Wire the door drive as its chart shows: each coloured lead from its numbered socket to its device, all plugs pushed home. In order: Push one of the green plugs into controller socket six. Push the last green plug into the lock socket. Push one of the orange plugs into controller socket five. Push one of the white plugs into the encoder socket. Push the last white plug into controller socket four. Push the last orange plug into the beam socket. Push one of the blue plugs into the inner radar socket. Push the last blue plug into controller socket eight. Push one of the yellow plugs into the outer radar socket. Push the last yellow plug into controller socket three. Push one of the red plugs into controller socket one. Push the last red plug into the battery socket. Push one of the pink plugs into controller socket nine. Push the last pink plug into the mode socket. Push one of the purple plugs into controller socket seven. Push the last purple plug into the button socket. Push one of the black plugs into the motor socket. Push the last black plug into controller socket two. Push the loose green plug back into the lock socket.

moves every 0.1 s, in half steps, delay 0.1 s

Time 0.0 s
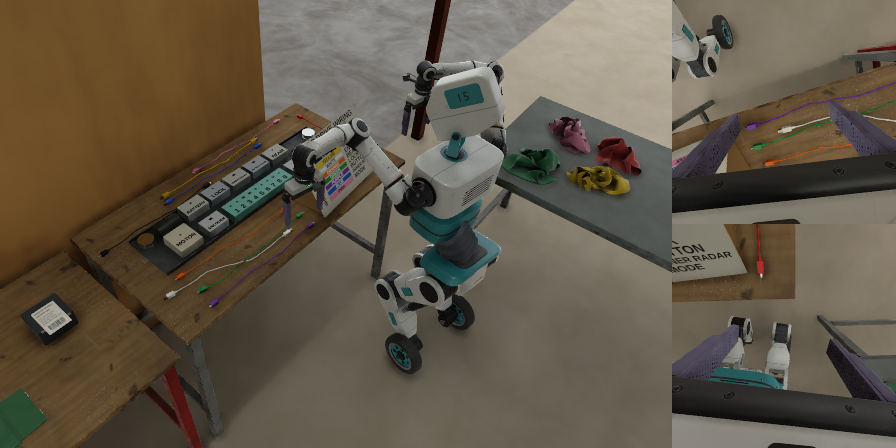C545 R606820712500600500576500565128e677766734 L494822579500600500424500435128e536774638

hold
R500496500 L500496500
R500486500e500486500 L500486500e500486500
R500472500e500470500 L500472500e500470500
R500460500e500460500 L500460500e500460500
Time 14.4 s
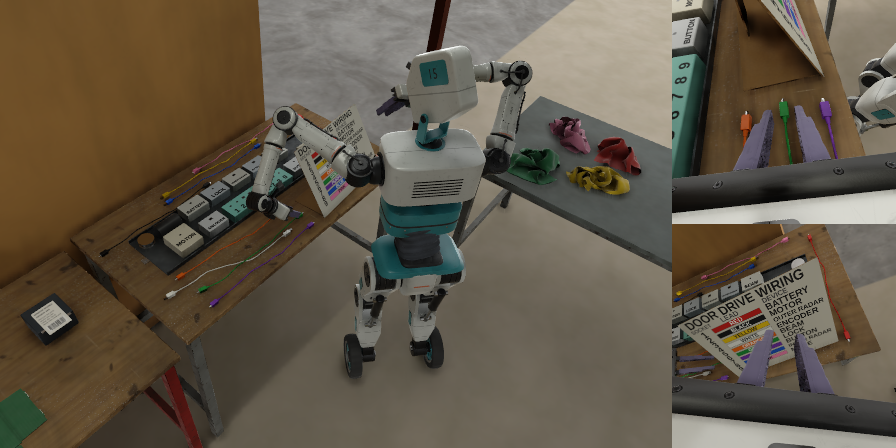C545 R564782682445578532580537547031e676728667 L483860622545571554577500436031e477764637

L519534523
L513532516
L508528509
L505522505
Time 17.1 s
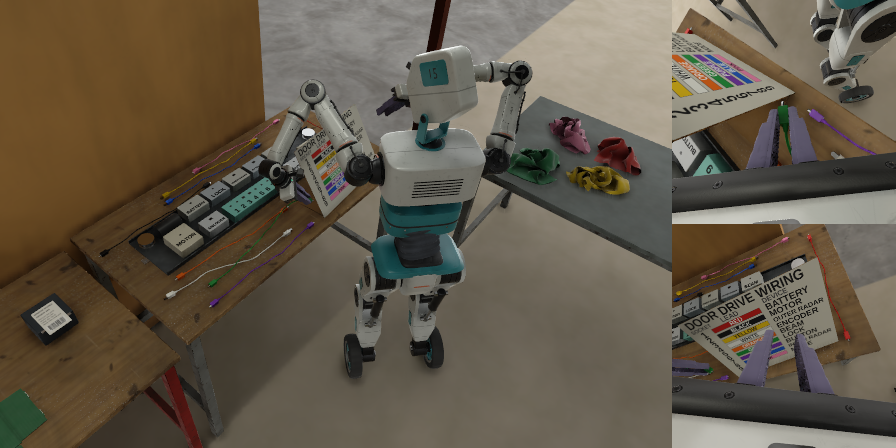C545 R564782682445578532580537547031e676727667 L497839620547583528498533406014e503742651

L508444478520568531500e570440493
L501450482520570531500e566440483
L489456488522570530500e559444476
L477460498524568530500e551448470
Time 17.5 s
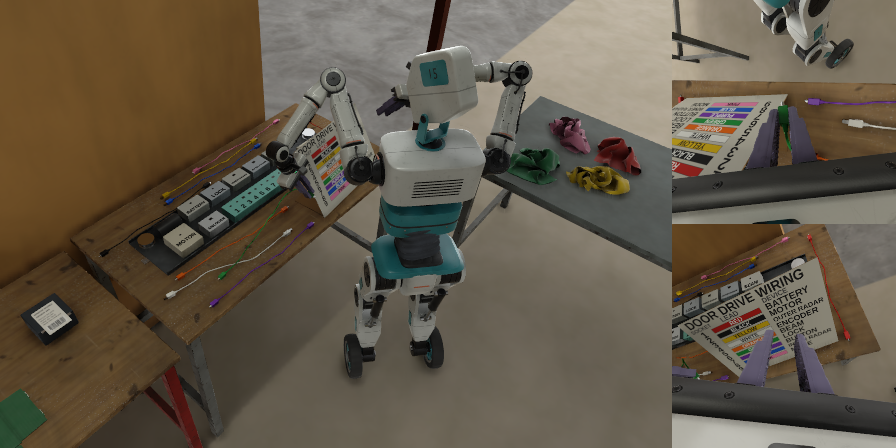C545 R564782682445578532580537547031e676727667 L497828616538590520444540428014e518729648

L463468511526566532500e542454463
L448478526527564534500e529458460
L431490546527560535500
L418500561527552535500
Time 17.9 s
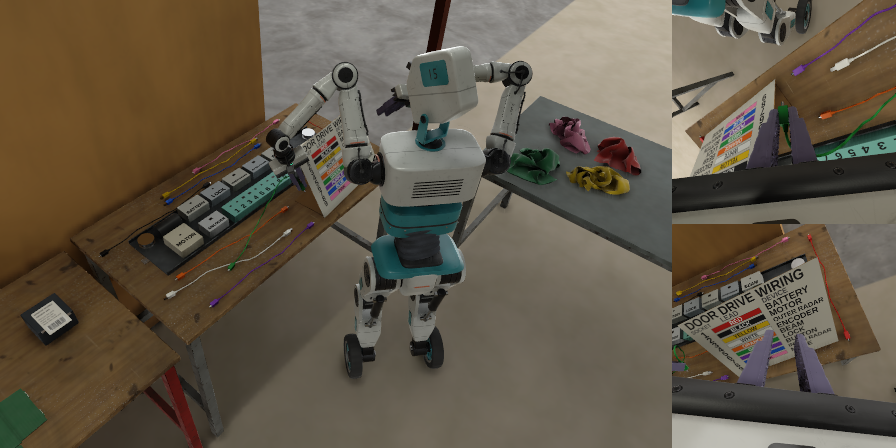C545 R564782682445578532580537547031e676728667 L486823622525594523409531472014e524720640

L410510574527540534500
L407518585526530532500e460494473
L405526590528518529500
L407534589529506525500
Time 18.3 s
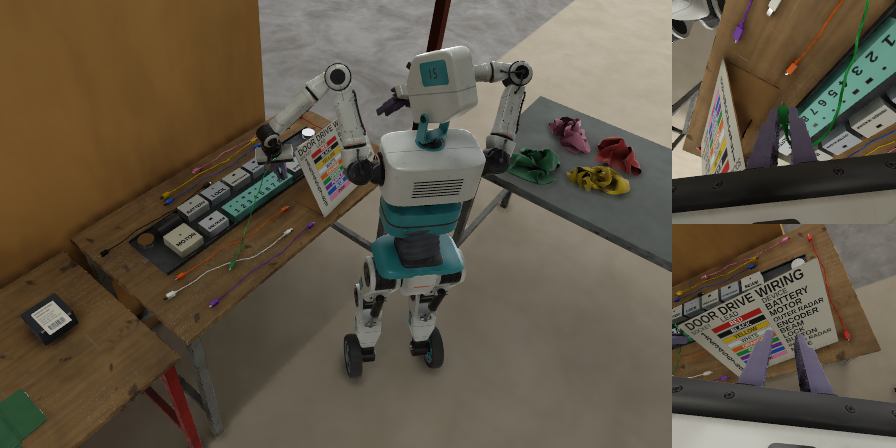C545 R564782682445577532580537547031e676728667 L466826639511592537401511501014e516719635

L415542586532496520500
L424548580536488516500
L443552564538484509500
L462556544538482505500
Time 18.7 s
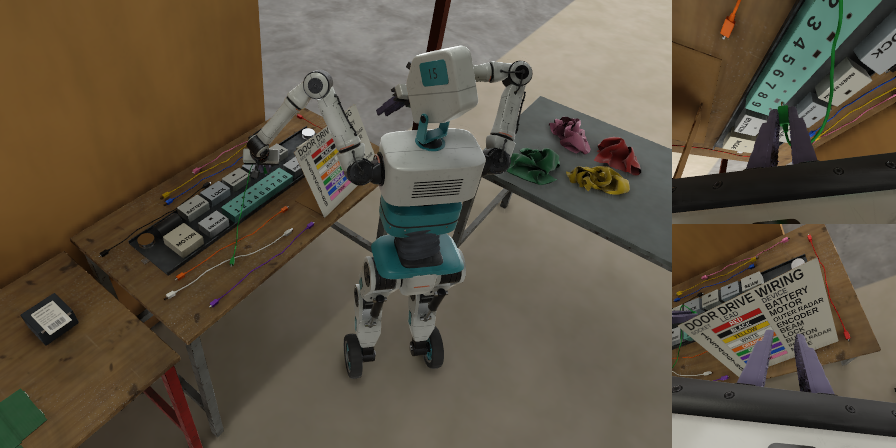C545 R564782682445577532580537547031e676728667 L450836656498581559400500497014e498724627

L480560524529486503500e418540445
L494560509516492501500e433544460
L498552502508496500500
L500542500
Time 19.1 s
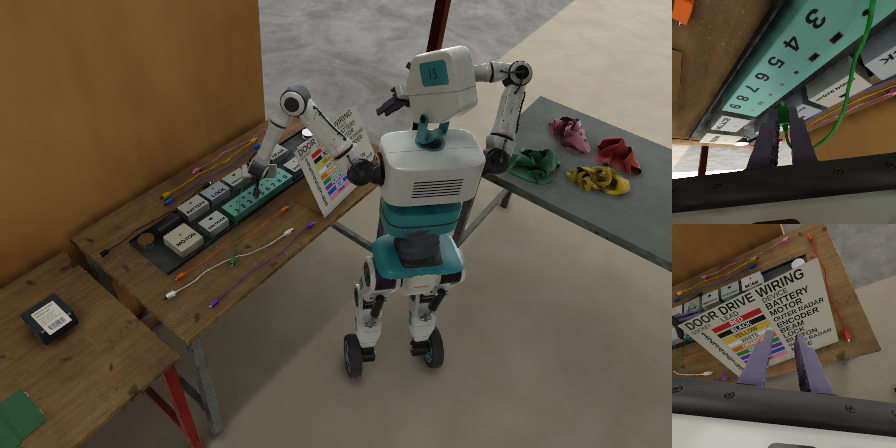C545 R564782682445577532580537547031e676728667 L448849660493571571400500491014e483733618

L502524500
L502508498
L502502498
hold
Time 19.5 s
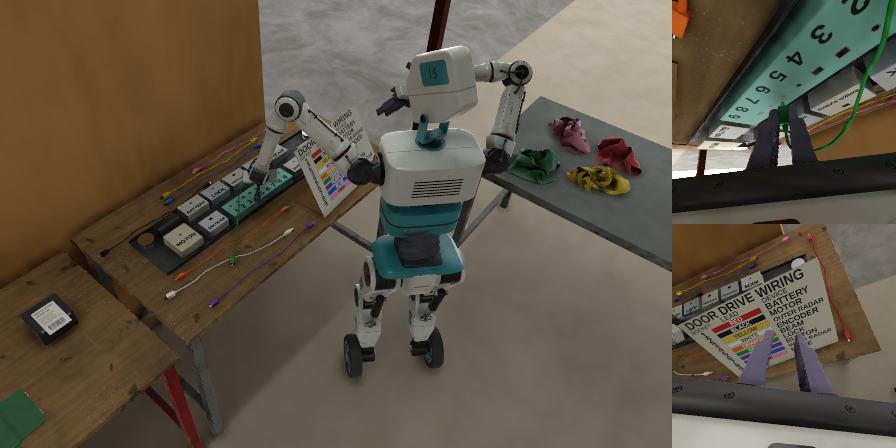C545 R564782682445578532580537547031e676728667 L448852660493571571400500490014e481735618

hold
L498504498
L496508499
L496512501
L498514500
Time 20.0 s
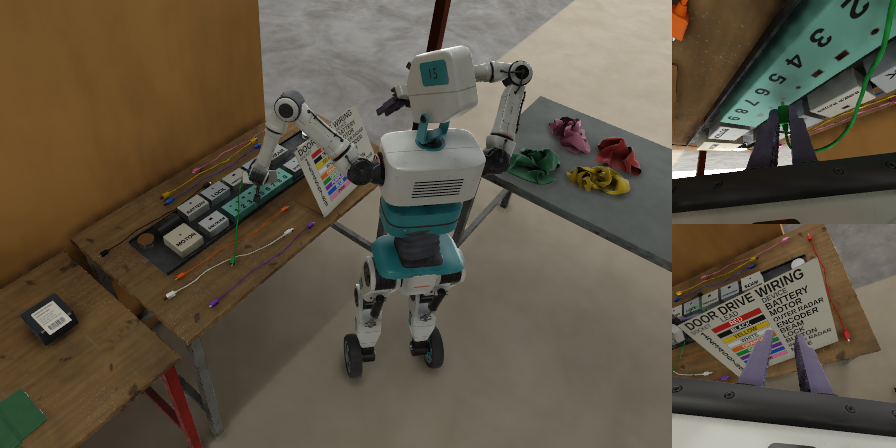C545 R564782682445578532580537547031e676727667 L447853660493571570400500490014e480736618

L500514500
L500516500
hold
hold
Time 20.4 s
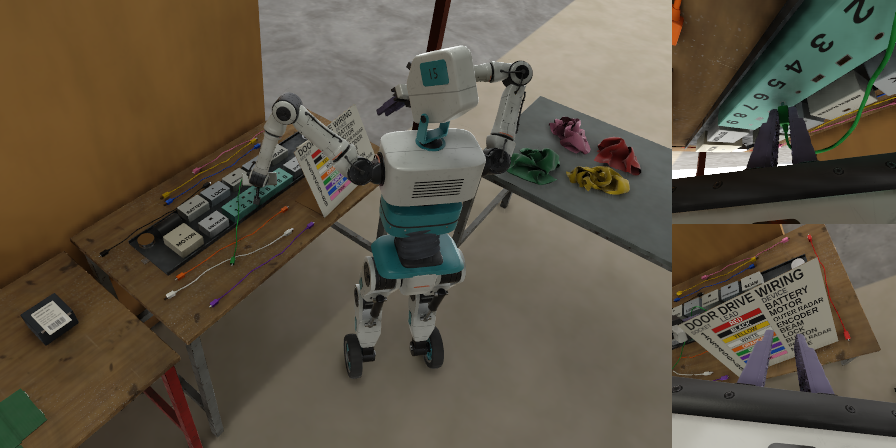C545 R564782682445577532580537547031e676727667 L447855660493569572400499490014e478738617

hold
L501508496
L501510496
L502516498
L500524498
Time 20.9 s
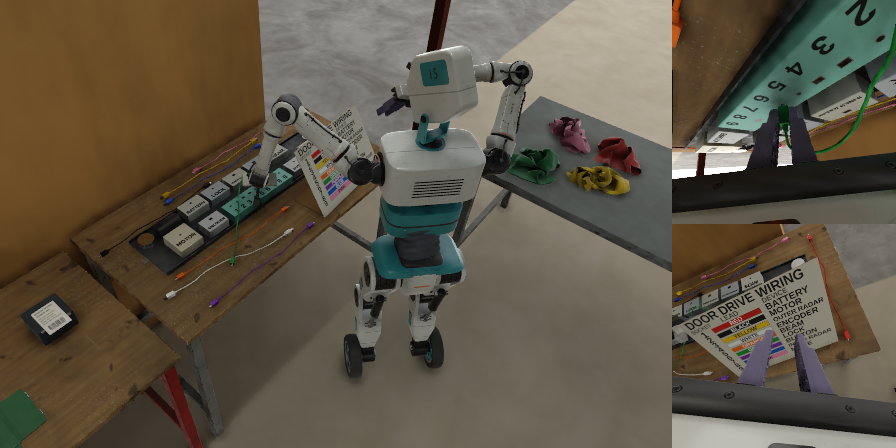C545 R564782682445577532580537547031e676727667 L447855660493569572400499490014e478739617

L500526498
hold
L502512498
L502504498
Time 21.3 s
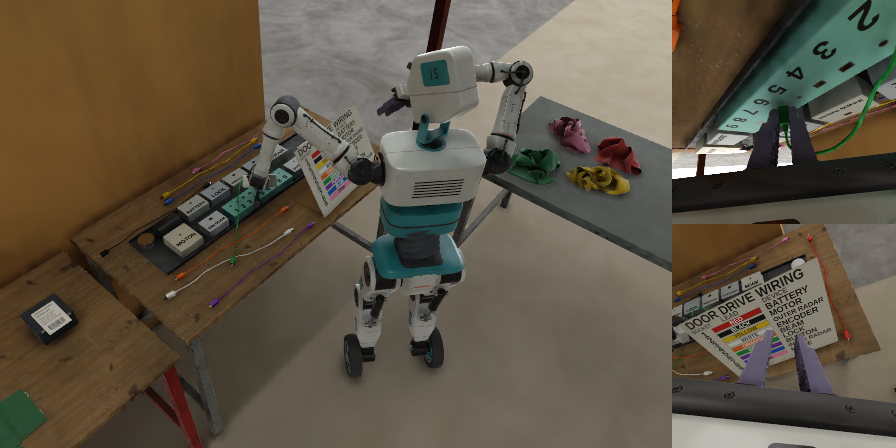C545 R564782682445577532580537547031e676727667 L447857660493569572400499490014e477740617

L502502498
hold
hold
hold
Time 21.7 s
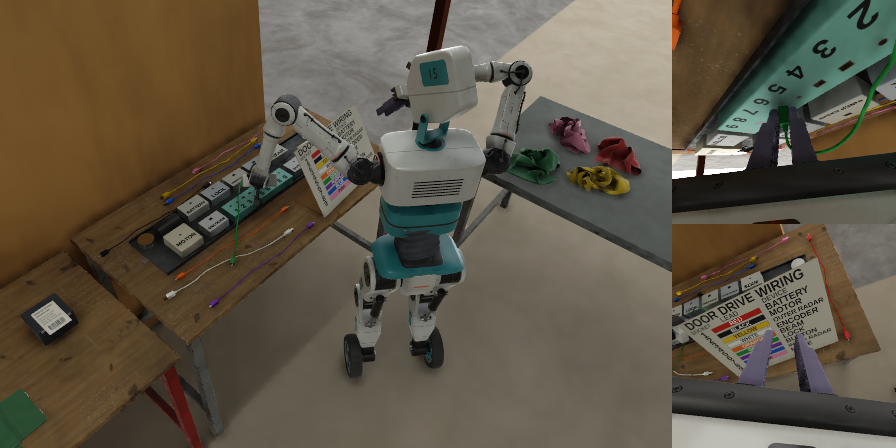C545 R564782682445578532580537547031e676728667 L447857660493570571400499490014e478739617

L500502500498500498510
L500502500498500498508
hold
hold
hold
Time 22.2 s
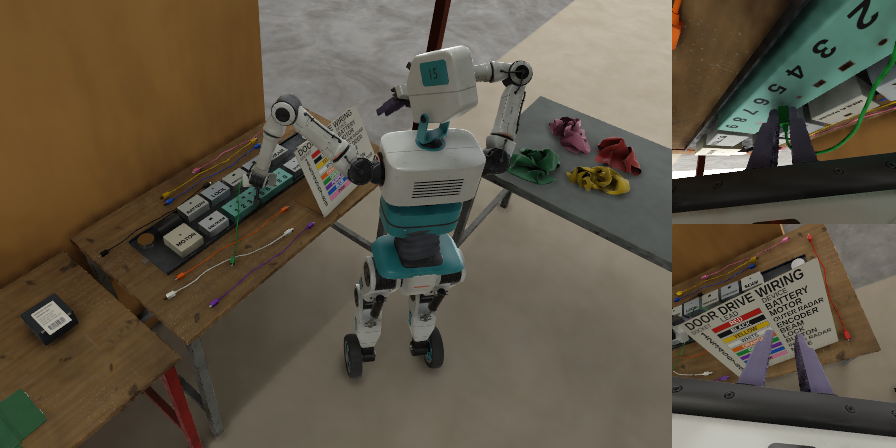C545 R564782682445578532580537547031e676728667 L447857660493571570400500490024e478739618

hold
hold
L500500500
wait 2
L502480481
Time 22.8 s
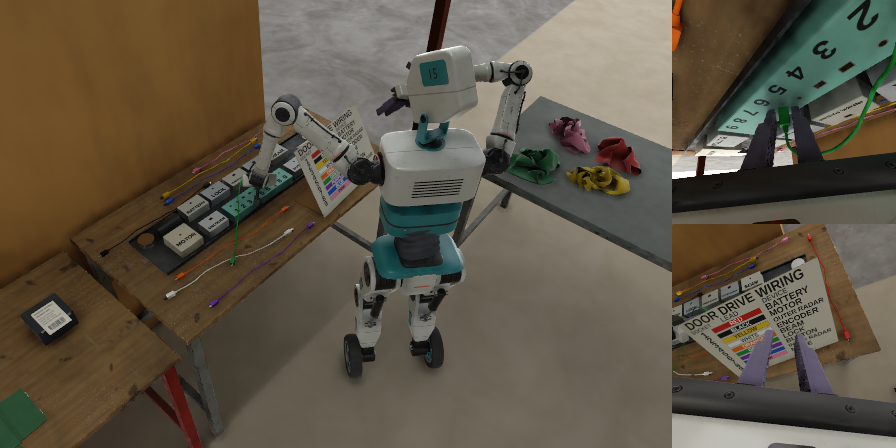C545 R564782682445578532580537547031e676727667 L447857660493571570400500490022e478739618

L505458460500500500513
L505440444
L506430434498500502500
L499424441491500516500e563446520
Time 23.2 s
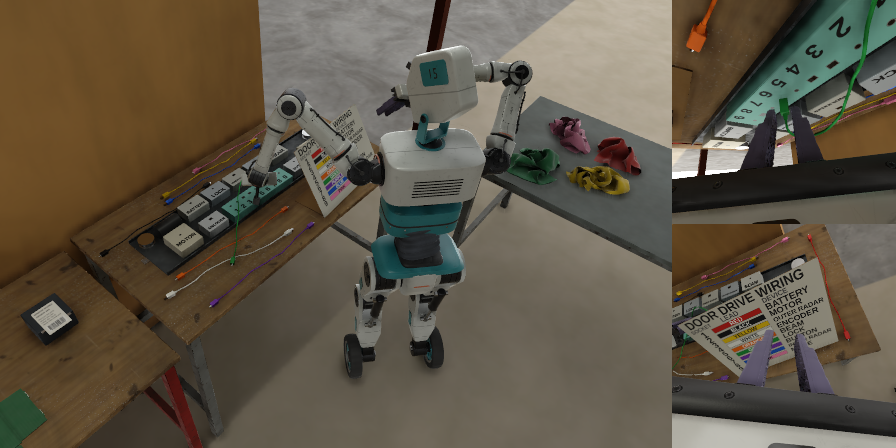C545 R564782682445578532580537547031e676728667 L448845649492571570401499490035e485730617

L491422453481500530500e588446552
L479426453471498540500e602454562
L463436444462498546500
L447454429454498548500
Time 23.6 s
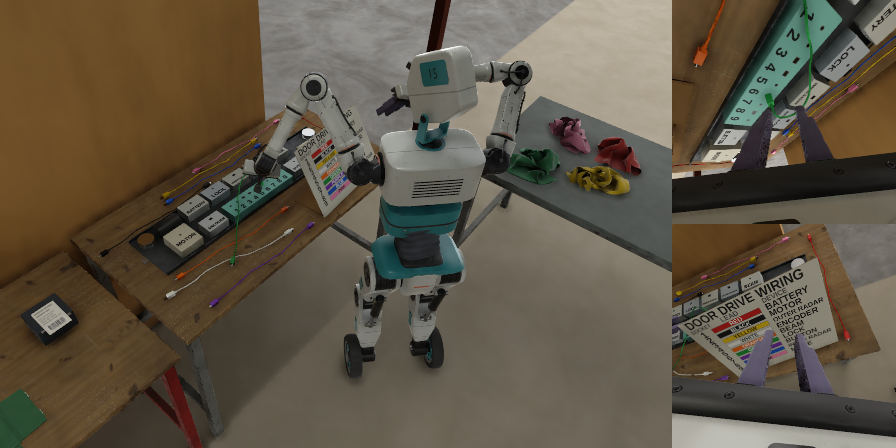C545 R564782682445578532580537547031e676728667 L443829637470579554405469492035e506720629

L437472416450496546500
L431490407447494541500
L428504400446494537500
L431512395447492533500
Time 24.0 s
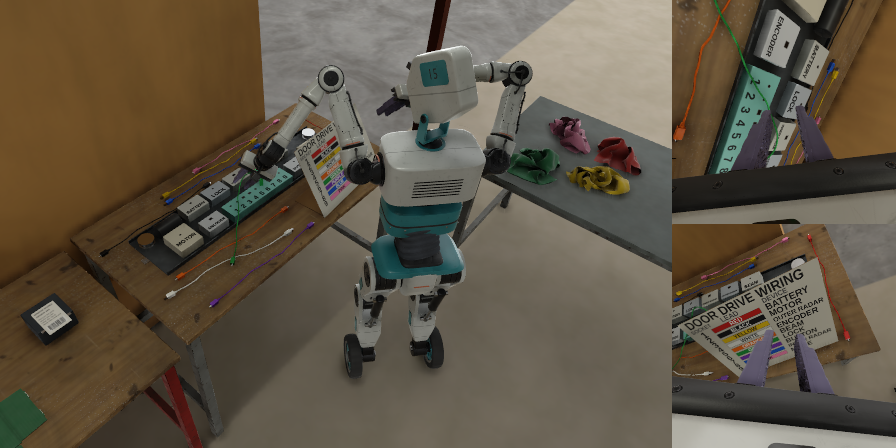C545 R564782682445578532580537547031e676728667 L429825617443580521420441508035e512726643

L436518390450486526500e467584561
L445524386453482519500e459592553
L460530386455478511500e459594542
L484540397456476494500e468566523
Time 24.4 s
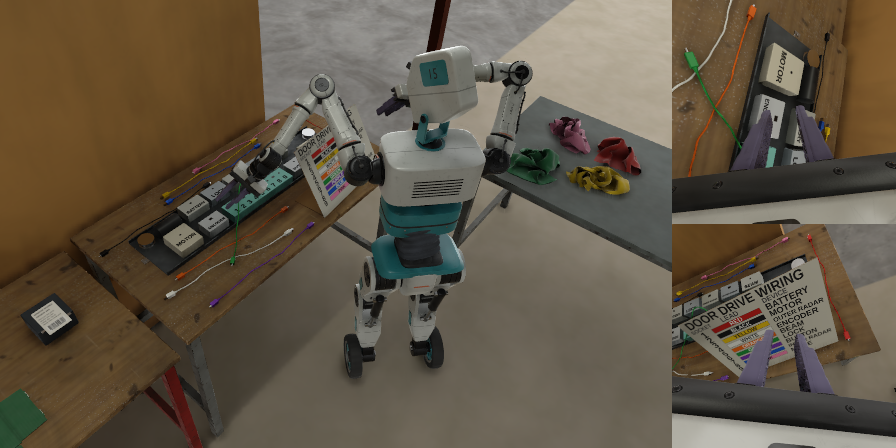C545 R564782682445578532580537547031e676728667 L417830593432572485427435522035e504745654

L506546415460476481500e473524497
L519544441467480478500e474476468
L525540463473484477500
L522534477477488476500e451398371
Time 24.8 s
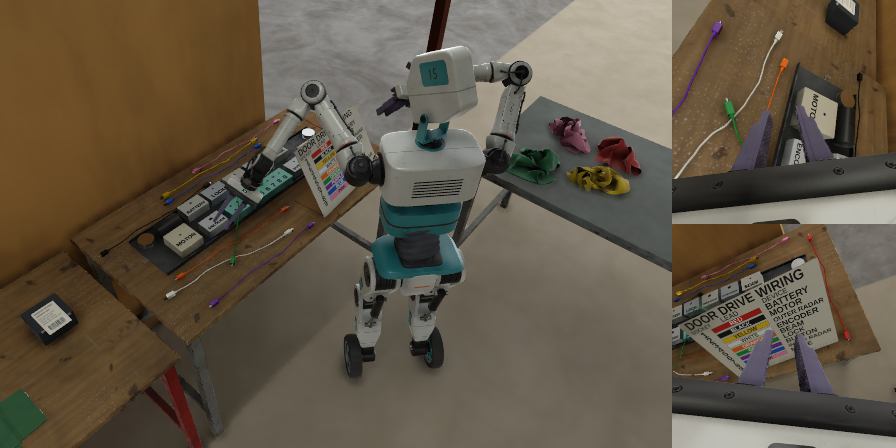C545 R564782682445578532580537547031e676728667 L421839579448574457415454525035e498741647

L520532488481492477500e444418356
L527538491481492475500e446468390
L535546489475492468500e444514429
L539554490472492461500
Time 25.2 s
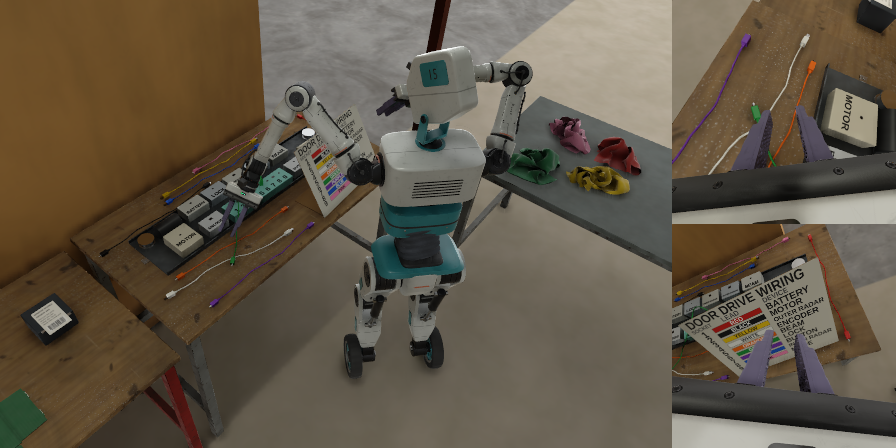C545 R564782682445577532580537547031e676728667 L426848576466574442406477525035e485732623

L535554491475494464500
L524546487481496473500
L511534482
L500526480497498496500
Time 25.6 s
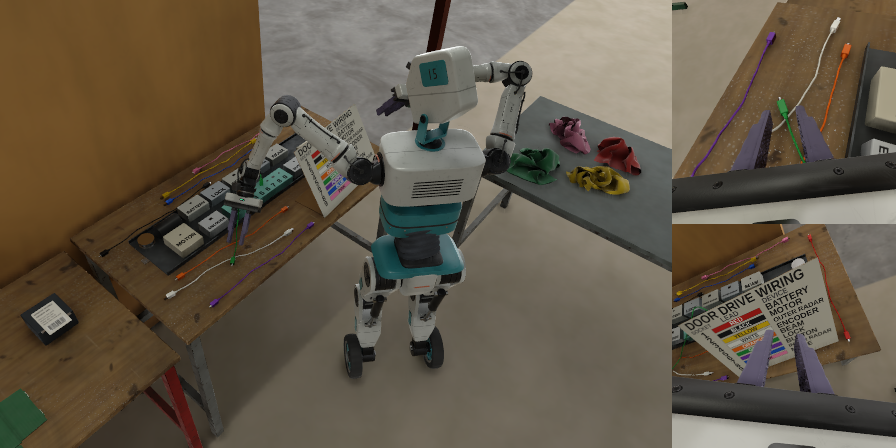C545 R564782682445578532580537547031e676728667 L431858574483571431403500524035e476743619

L497512486500500500500
hold
hold
hold
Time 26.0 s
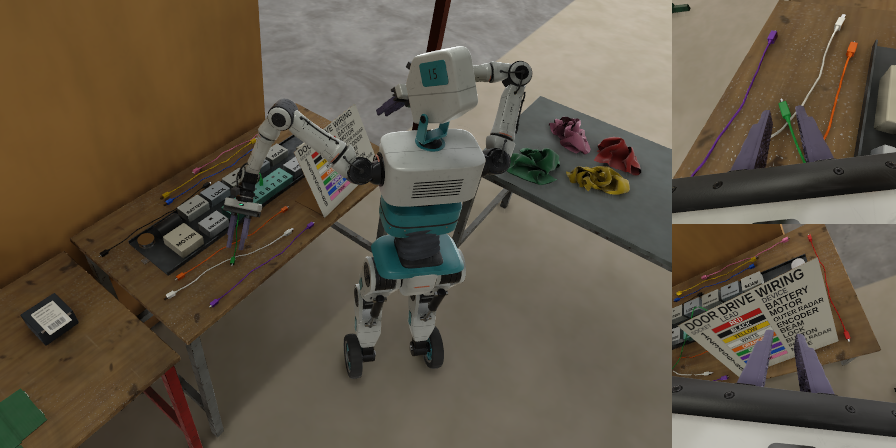C545 R564782682445578532580537547031e676728667 L431860572483571431403500524035e475744619

hold
L495516485
L490530469
L492534467
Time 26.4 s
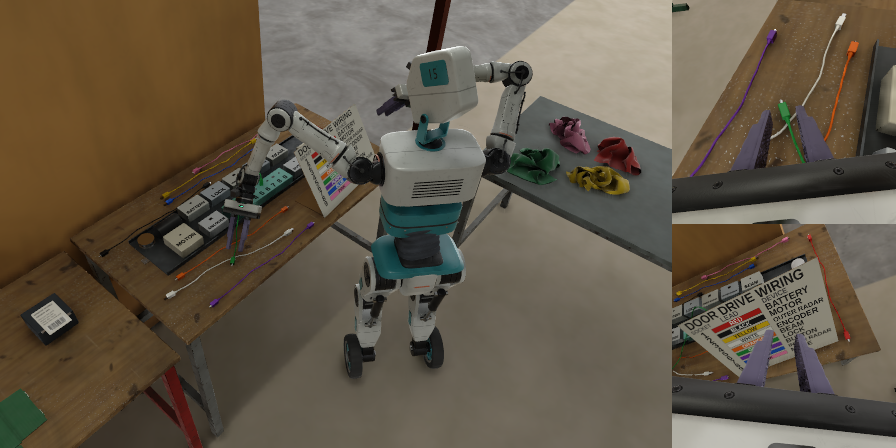C545 R564782682445578532580537547031e676728667 L430863569483571431403500524035e473747618

L492530477
L495526487
L498520492
L499512496
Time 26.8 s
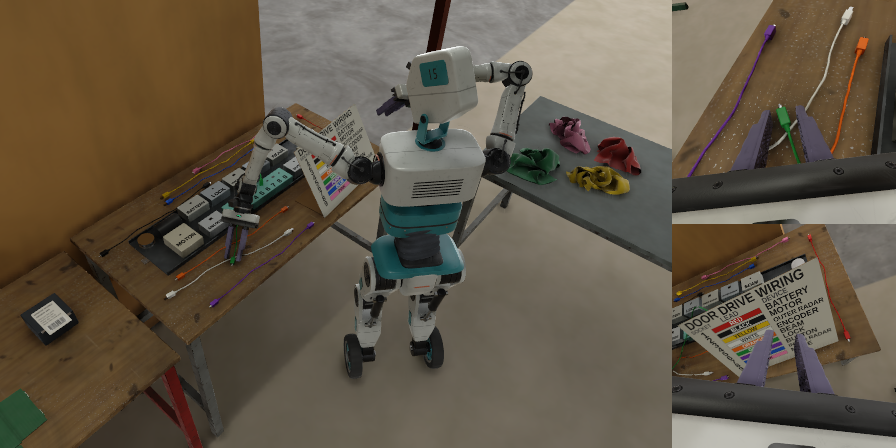C545 R564782682445578532580537547031e676728667 L429868565483570431403500524035e470752617

hold
hold
L500506498502500498465
hold
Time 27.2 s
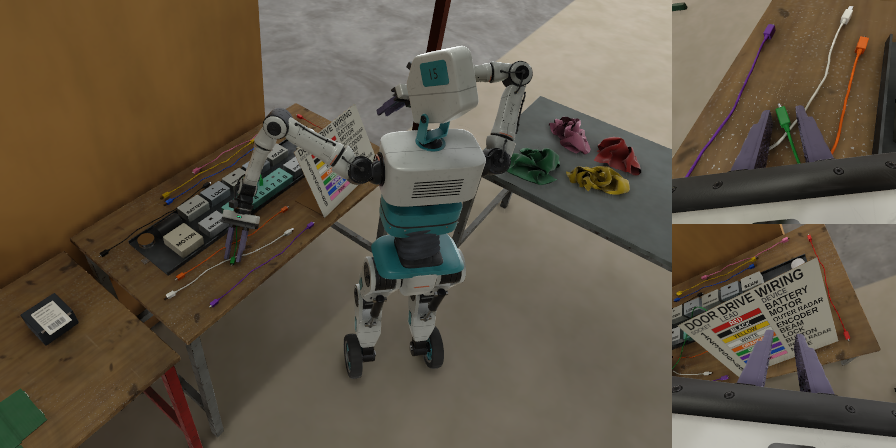C545 R564782682445577532580537547031e676728667 L429868565483571431403500524035e470752617

hold
L500506498500500500500
hold
hold
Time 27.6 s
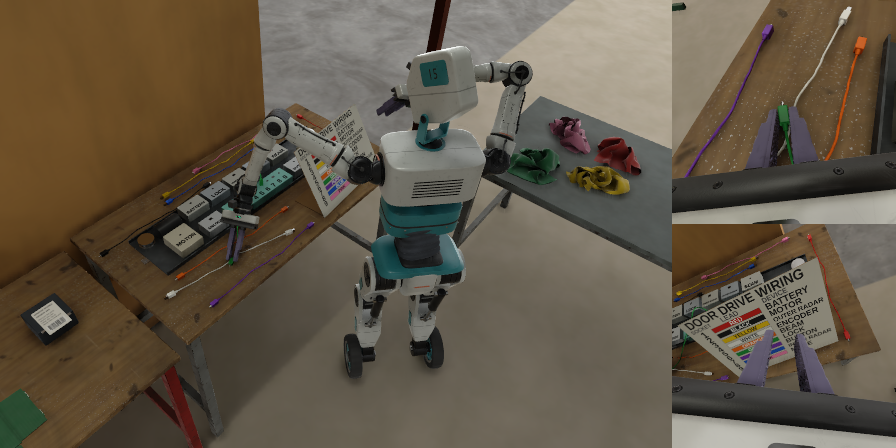C545 R564782682445578532580537547031e676728667 L429868565482570431403499524014e470752617

hold
hold
L504482499
L500458500502500500500
L474438503510504508500
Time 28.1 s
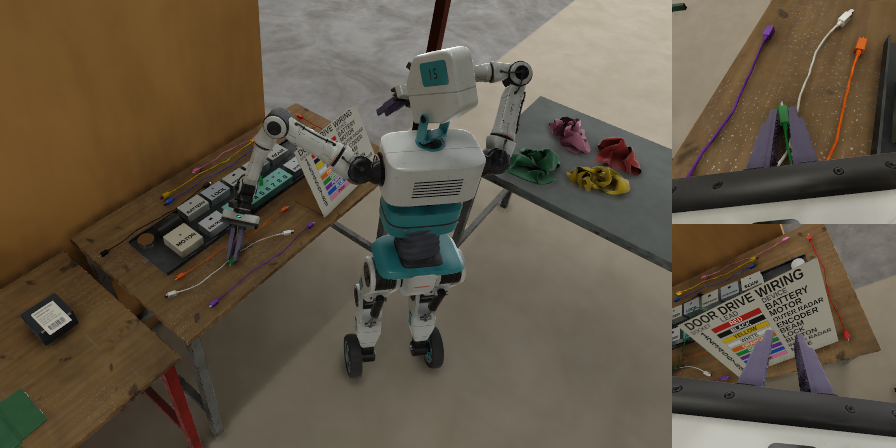C545 R564782682445578532580537547031e676728667 L429866565483571432403499524014e472748617

L447434508518508519500
L418434520522510528500
L402436531525512536500
L406444543530514539500
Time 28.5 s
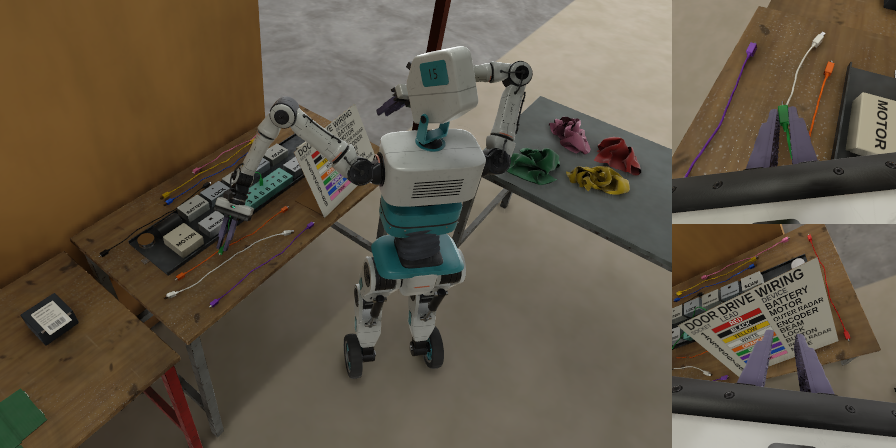C545 R564782682445578532580537547031e676728667 L415852568467575443406480529014e479737615

L422454550534514538500
L445464553536514530500
L465472560538516519500
L476474578547520513500
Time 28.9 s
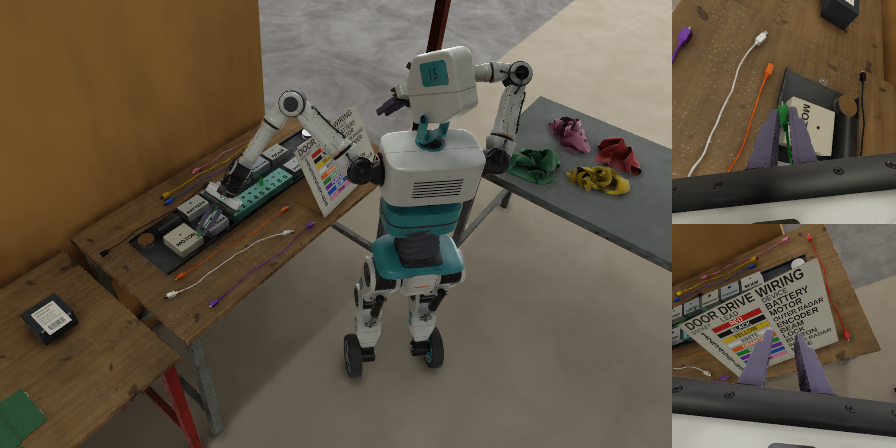C545 R564782682445578532580537547031e676728667 L400842579443576468418450528014e485740632

L488472594556524505500e505460462
L500476604558524495500e501438420
L513484610556522483500e498452417
L518490613552516472500e493480444
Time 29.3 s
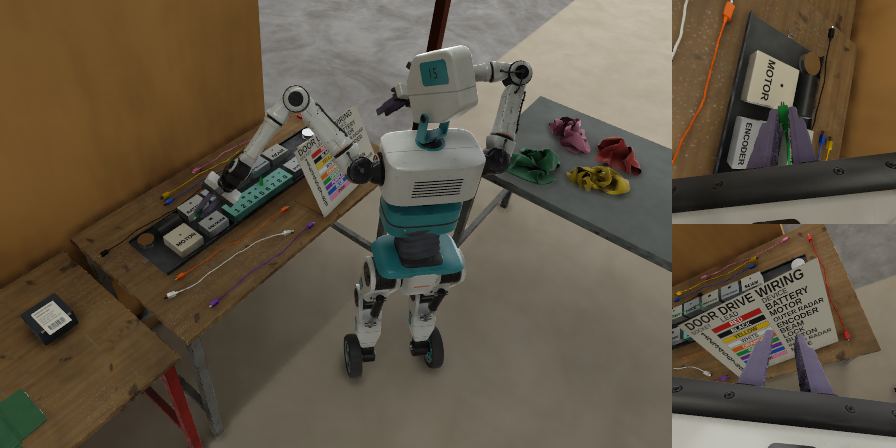C545 R564782682445578532580537547031e676728667 L399837599441580510422440518014e486731620

L521494610548512464500
L519500610545508459500
L515508611543504457500
L505514611543498457500
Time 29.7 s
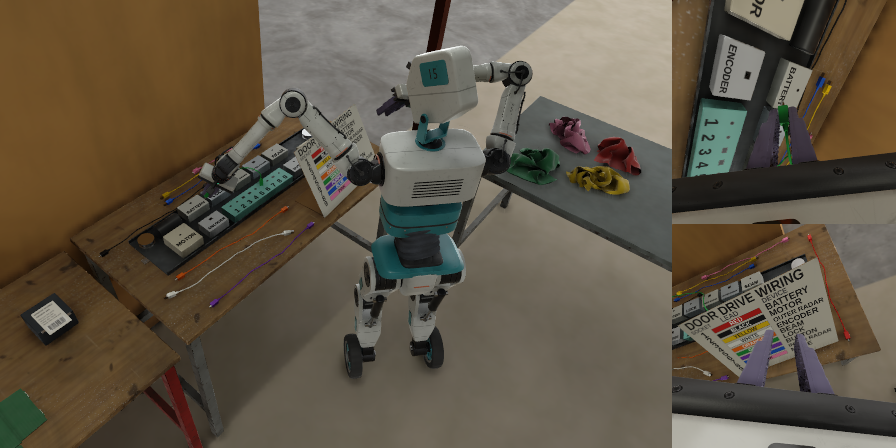C545 R564782682445577532580537547031e676728667 L403836624466584543409459506014e480735616

L494520607541492458500
L483526593535490461500
L476532576530490466500
L479536551522492475500
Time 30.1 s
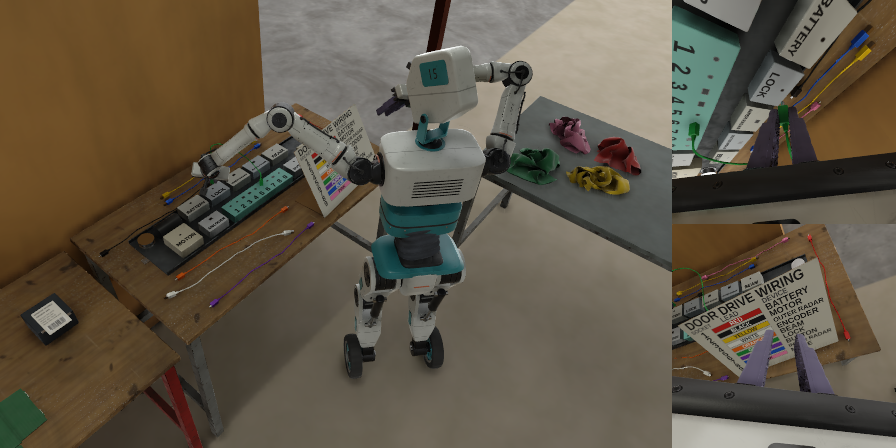C545 R564782682445577532580537547031e676728667 L401841646489576564401490494014e470751612

L485538525514494487500
L492538510
L496536503502498500500
L498522500
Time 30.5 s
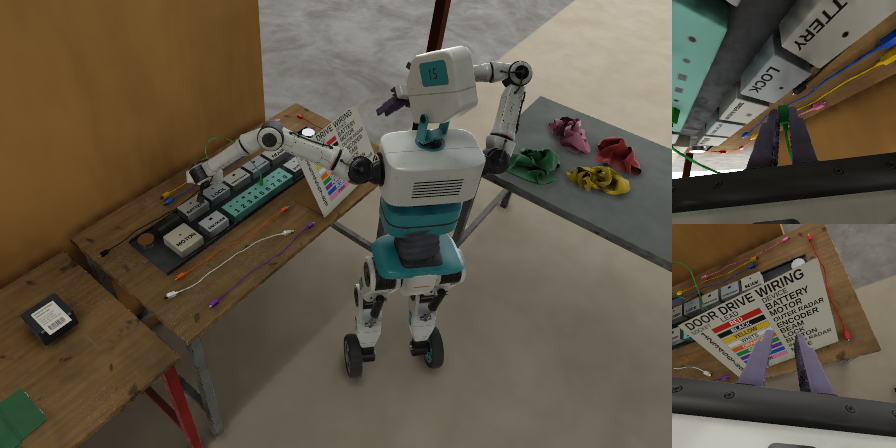C545 R564782682445577532580537547031e676728667 L398849651493571570400500491014e465761608

hold
hold
hold
hold
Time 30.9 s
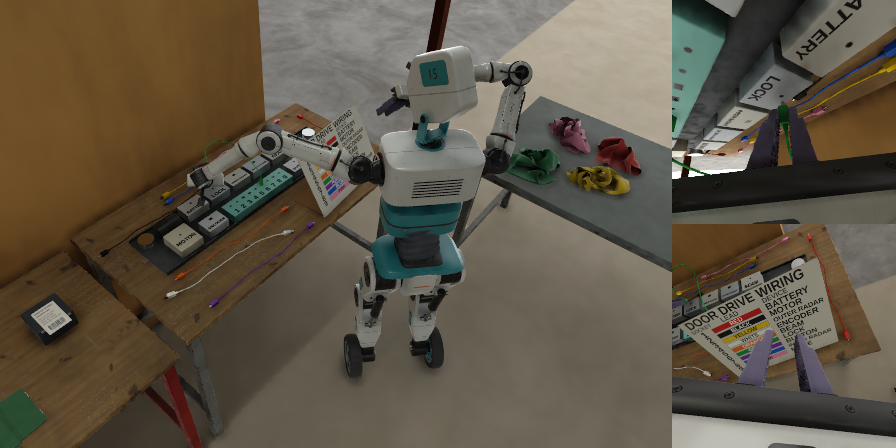C545 R564782682445578532580537547031e676728667 L398851651493571570400500490014e465761608

hold
hold
hold
L502506502
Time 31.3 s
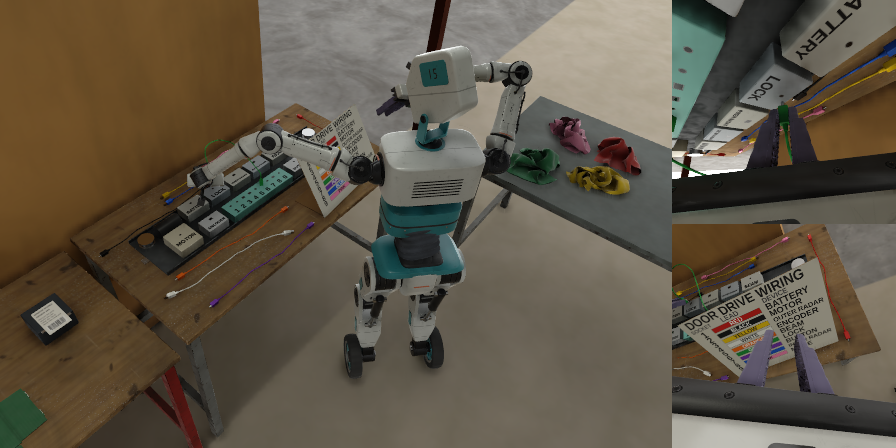C545 R564782682445578532580537547031e676728667 L398851651493571570400500490014e465761608

L502512502
L502514500
L500514500
L500516500
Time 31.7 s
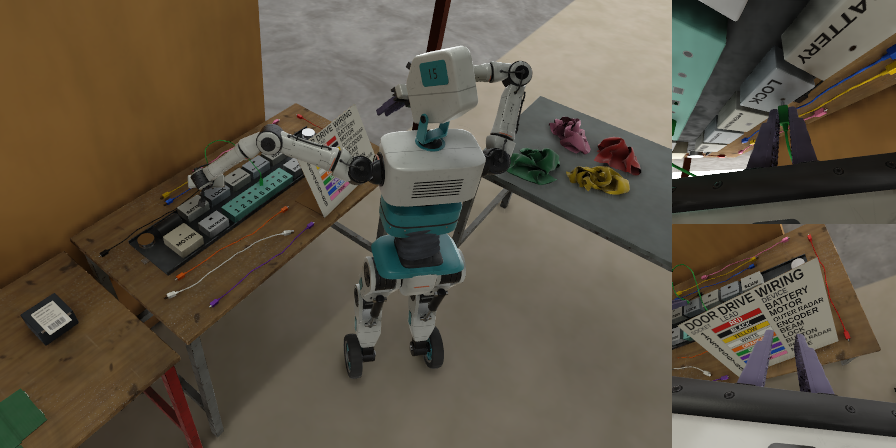C545 R564782682445578532580537547031e676728667 L399853651493571570400500491014e465763608

L500516500
L502514498
hold
hold
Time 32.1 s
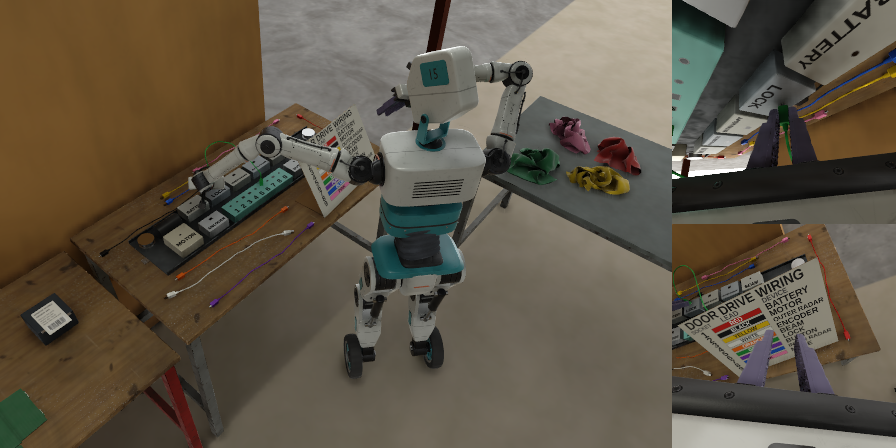C545 R564782682445577532580537547031e676728667 L398855651493570571400499490014e464764607

hold
L502516498
L502522500
L502526500
hold
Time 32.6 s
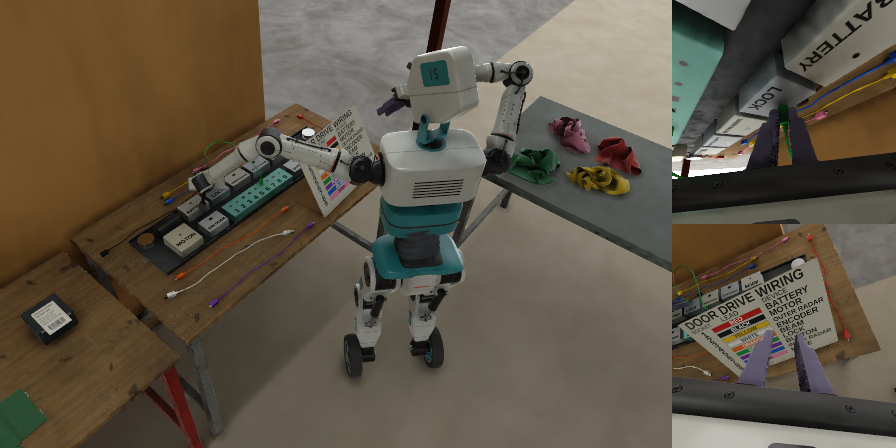C545 R564782682445577532580537547031e676728667 L398856652493570571400499490014e464765606

L502512498
L502504498
L502502500
L502502500
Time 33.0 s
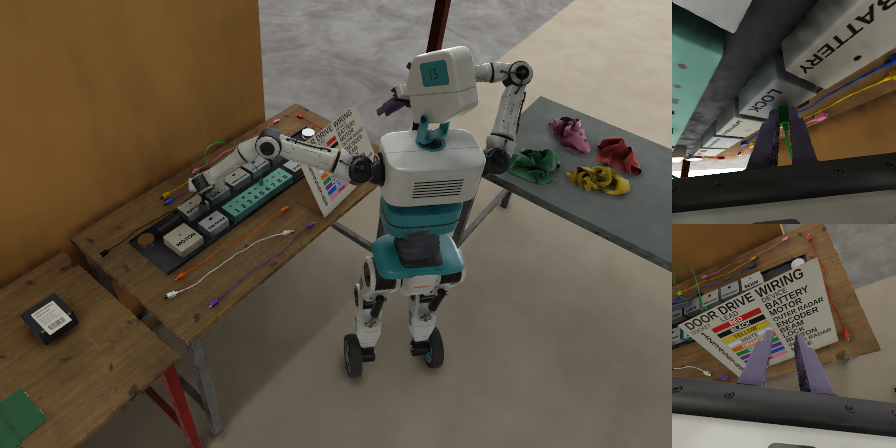C545 R564782682445578532580537547031e676728667 L398856652493570571400500490014e464765607

hold
hold
L502502500500500500510
L502502500500500500508
hold
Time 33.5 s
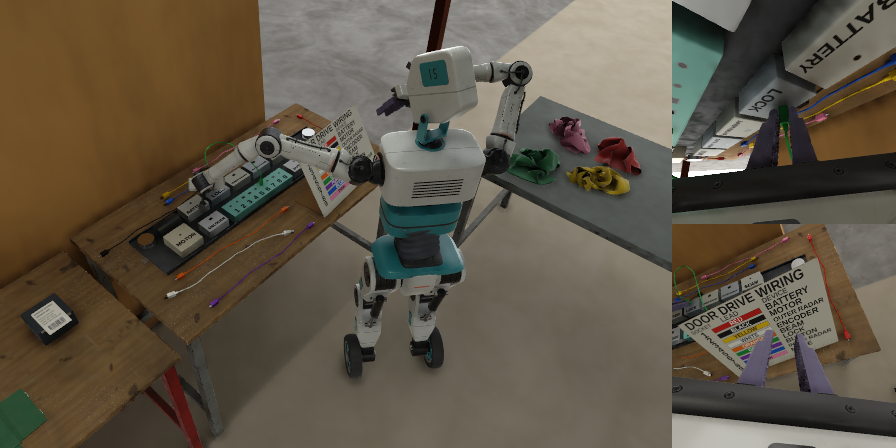C545 R564782682445578532580537547031e676728667 L398856652493570571400499490016e464765607

L500500500
hold
hold
L501478482
L502456459500500500513
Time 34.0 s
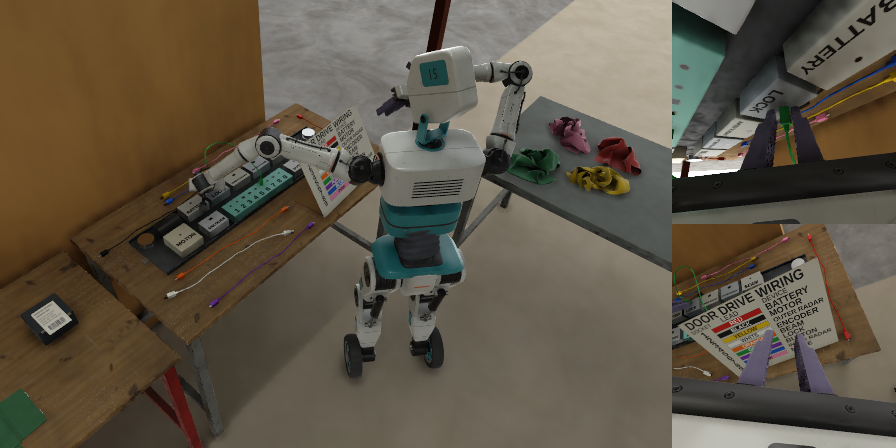C545 R564782682445578532580537547031e676728667 L399856651493571570400500490022e464763607

L507438442
L507434431496504501500
L502454436473514509500
L498482445447526520500
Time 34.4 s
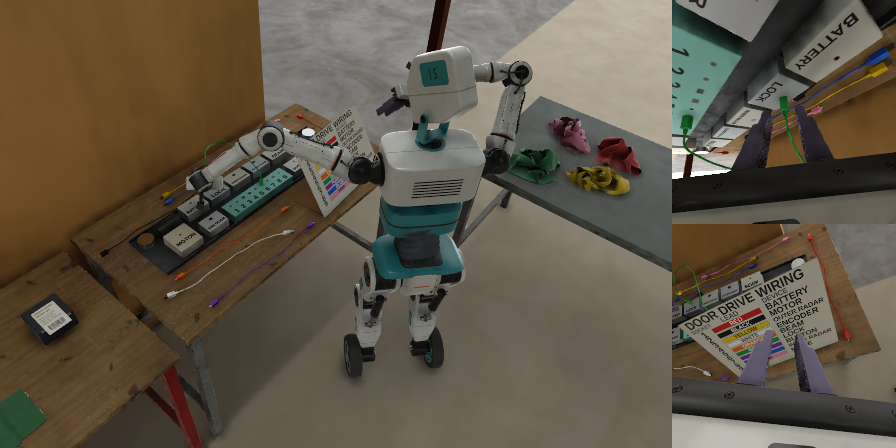C545 R564782682445578532580537547031e676728667 L400843637493573568400498492035e468754608

L500500449432534527500
L508510447426536531500
L512512449429538534500e561474602
L513510453432538536500e568482601
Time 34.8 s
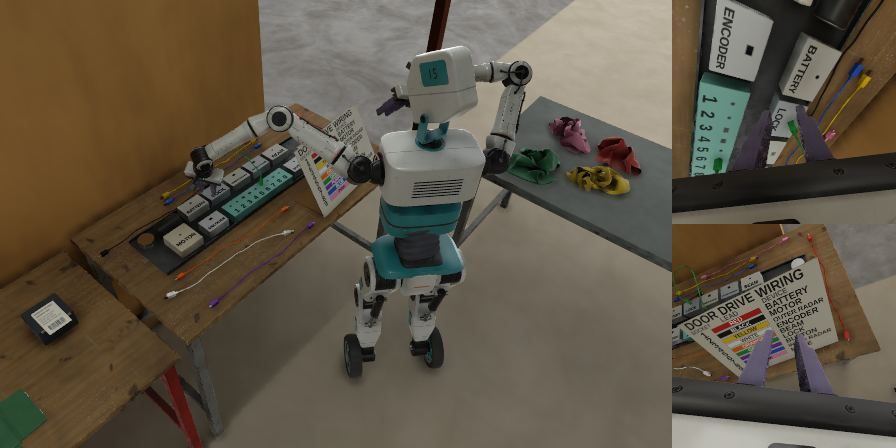C545 R564782682445578532580537547031e676728667 L400843626486595527405480523035e478747628

L514504455433540535500e574494600
L513498461435542535500e577502593
L510494468439542534500e574504575
L509488472443542533500e566498555
